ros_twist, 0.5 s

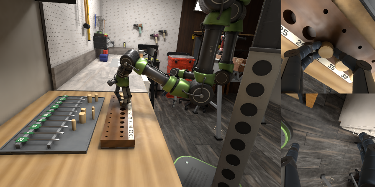R 416 -230 691, 37 -5 -93, 84 -41 36, 126, tips 0 -75 146, 12 74 147, -12 74 147. L 424 342 846, -8 1 -100, 97 -22 -8, 20, tips 0 16 142, 12 -21 146, -12 -21 146. Base. Camera -89 927 1177, 53 -78 -34, -81 -58 6

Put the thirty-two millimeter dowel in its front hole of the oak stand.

right_twist: {linear: {x: 0.000, y: 0.000, z: 0.000}, angular: {x: 0.00, y: 0.00, z: 0.00}}
right_gripper: {position: 0.126}
right_thumb: {thumb_x: 0.000, thumb_y: 0.000, thumb_z: 0.000}
right_index: {index_x: 0.000, index_y: 0.000, index_z: 0.000}
right_middle: {middle_x: 0.000, middle_y: 0.000, middle_z: 0.000}
left_twist: {linear: {x: 0.000, y: -0.001, z: 0.001}, angular: {x: 0.00, y: 0.00, z: 0.00}}
left_gripper: {position: 0.025}
left_thumb: {thumb_x: 0.000, thumb_y: 0.083, thumb_z: 0.052}
left_index: {index_x: 0.000, index_y: -0.081, index_z: 0.038}
left_middle: {middle_x: 0.000, middle_y: -0.077, middle_z: 0.037}
cmd_vel: {linear: {x: 0.000, y: 0.000}, angular: {z: 0.000}}
